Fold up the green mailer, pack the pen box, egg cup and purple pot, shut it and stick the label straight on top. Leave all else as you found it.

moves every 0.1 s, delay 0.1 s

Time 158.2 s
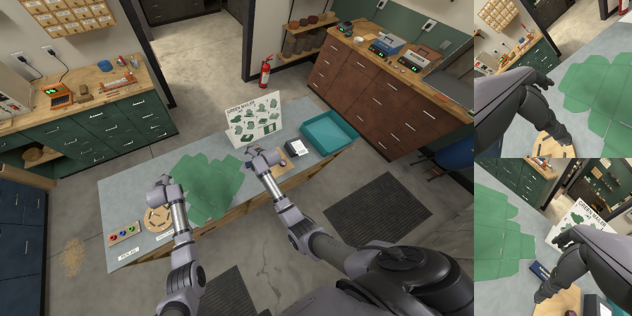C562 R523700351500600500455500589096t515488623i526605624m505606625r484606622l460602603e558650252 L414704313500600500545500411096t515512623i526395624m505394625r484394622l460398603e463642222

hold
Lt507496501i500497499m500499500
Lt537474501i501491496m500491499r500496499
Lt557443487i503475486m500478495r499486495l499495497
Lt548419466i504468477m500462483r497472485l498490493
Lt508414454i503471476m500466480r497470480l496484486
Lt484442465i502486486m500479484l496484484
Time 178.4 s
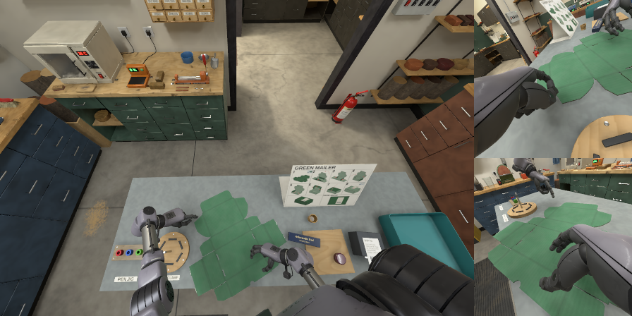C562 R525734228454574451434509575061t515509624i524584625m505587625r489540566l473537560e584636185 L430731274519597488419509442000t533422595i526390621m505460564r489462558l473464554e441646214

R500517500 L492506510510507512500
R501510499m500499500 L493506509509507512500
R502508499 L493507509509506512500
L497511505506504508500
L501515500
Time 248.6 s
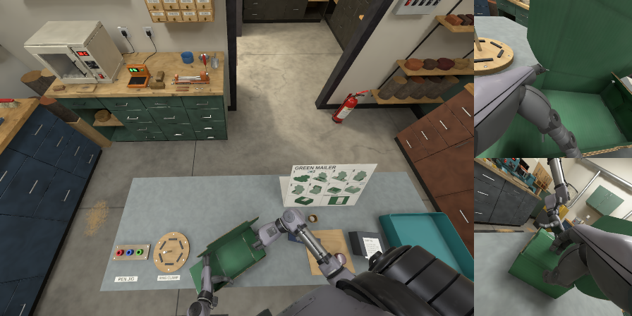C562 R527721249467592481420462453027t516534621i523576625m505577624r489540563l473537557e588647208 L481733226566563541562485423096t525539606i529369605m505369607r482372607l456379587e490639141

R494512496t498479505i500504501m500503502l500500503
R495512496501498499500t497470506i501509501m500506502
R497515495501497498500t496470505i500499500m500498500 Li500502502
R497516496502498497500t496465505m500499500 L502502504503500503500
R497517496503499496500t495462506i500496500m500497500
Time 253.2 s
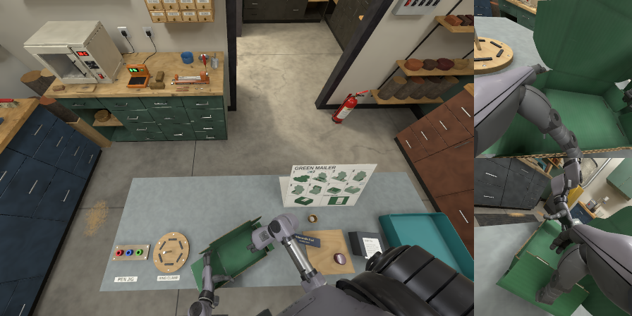C562 R526720249489599494414488451076t514496623i524587625m505587626r489540566l473538559e572645196 L482733227565563543563487423096t527539606i529370606m505369607r482373607l456381589e491639142

R501501500t501513502
Rt501510501
Rt501508500
R500501500
hold
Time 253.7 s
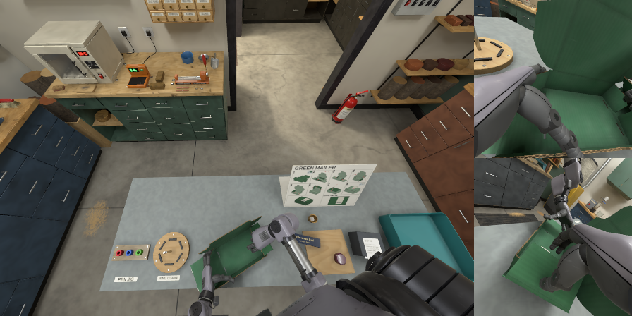C562 R526720249489599494414488451063t515510624i524587625m505587626r489540566l473538559e573645196 L482733227565563543563487423096t527539606i529370606m505369607r482373607l456381589e491639142

R500502500t501501500
R500502500t501500500
R501502501t501499500
R502502501499500502500t501498500
R502503501498500504500t501498500
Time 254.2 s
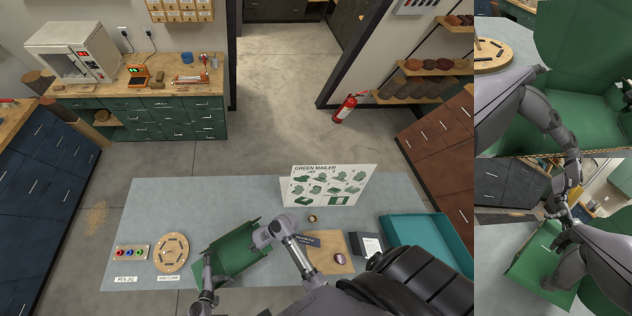C562 R526721249488599494414487451063t515509624i524587625m505587626r489540566l473538559e574646197 L482733227565563543563487423096t527539606i529370606m505369607r482373607l456381589e491639142

R502505501497500505500t501498500
R502506501496500507500
R503507501495500509500
R503507501494500510500t500501501
R502508500494500510500t500504501
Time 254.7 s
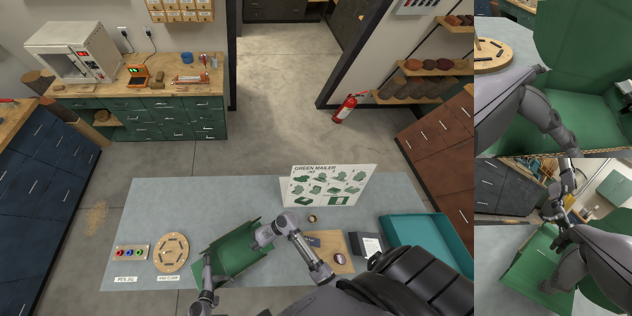C562 R528723250476596486417472452072t516501624i524587625m505587626r489540566l473538559e584647205 L482733227565563543563487423096t527539606i529370606m505369607r482373607l456381589e490639141

R500509500494500509500t500507501
R498507499496500507500t500512501
Rt500515501
Rt499518501
Rt499520501
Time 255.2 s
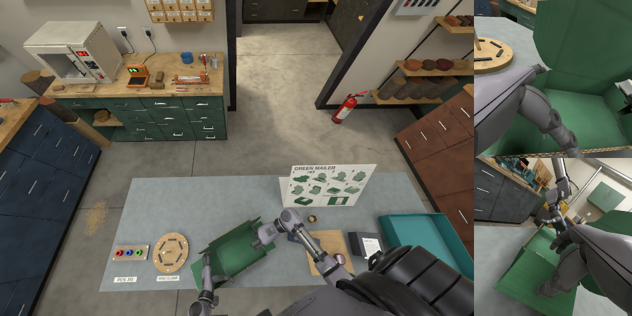C562 R529724251470594483419465453076t516496624i524587625m505587626r489540566l473538559e587647209 L482733227565563543563486423096t527539606i529370606m505369607r482373607l456380589e490639141

Rt499521500
Rt500523500
Rt500524500
R494504496t500524499
Rt499525499
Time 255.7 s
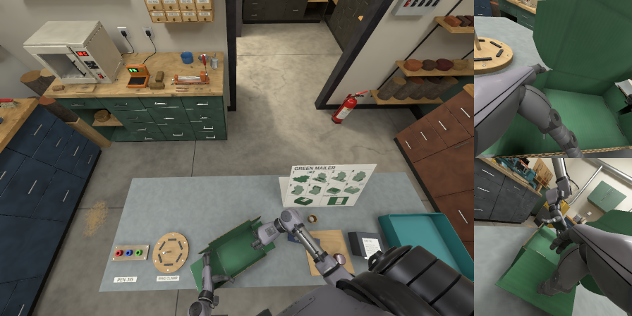C562 R529724251470594483418466453072t515500624i524587625m505587626r489540566l473538559e588647209 L482733227565563543563486423096t527539606i529370606m505369607r482373607l456380589e490639141

Rt500525499
Rt500524499
Rt500524499
Rt500525499
Rt500518500i500499500m500499500
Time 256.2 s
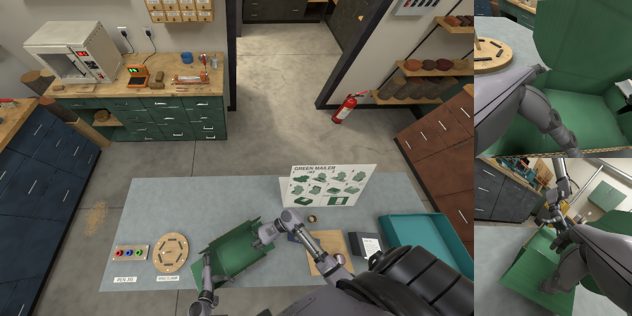C562 R529724251471594483418466453069t515504624i524587625m505587626r489540566l473538559e588647209 L482733227565563543563486423096t527539606i529370605m505369607r482373607l456380589e490639141

R493500496t500509501
R495495497t500514500i500496500m500495499r500500498l500500499
R498489498t501525498i499490500m500489498r500500497l500500497
R502484500t503537493i499483499m500483497r500500497
R506476503498500503500t503536489i498479496m500480495r500500497l500500498
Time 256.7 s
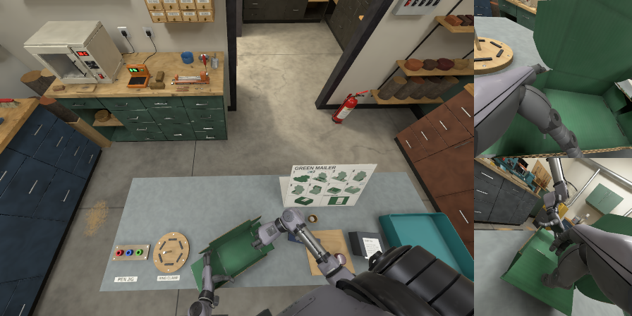C562 R529719250468593482419463454032t516529622i523576625m505575624r489540563l473538557e591646208 L482733227565563543563487423096t527539606i529370606m505369607r482373607l456381589e491639142

R511469506498500504500t499483502i500504500m500505502r500500503l500500503
R520474511498500504500t498471506
R528483515497500505500t498473505
R533492518497500505500
R535501519497500505500t500498500
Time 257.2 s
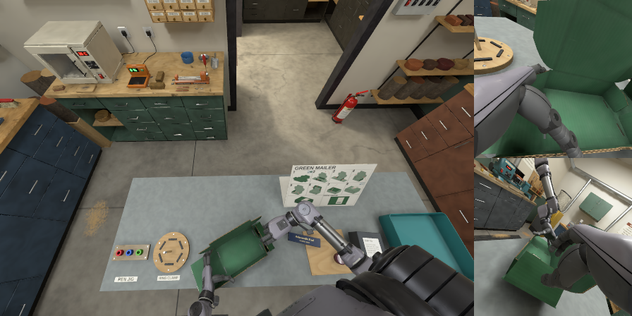C562 R541707257461590478422456456051t515514624i523580625m505580626r489540566l473538560e612638220 L482733227565563543563487423096t527539606i529370606m505369607r482373607l456381589e491639142

R534509520498500504500
R533512519498500504500
R520508512
hold
R500501500
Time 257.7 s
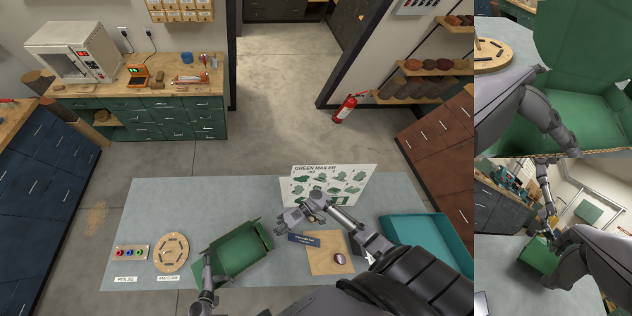C562 R553711264456587475425450457052t515513624i523580625m505580626r489540566l473538560e619634231 L482733227565563543563487423096t527539606i529370606m505369607r482373607l456381589e490639142

hold
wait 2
R499501499
R499501498
hold
hold
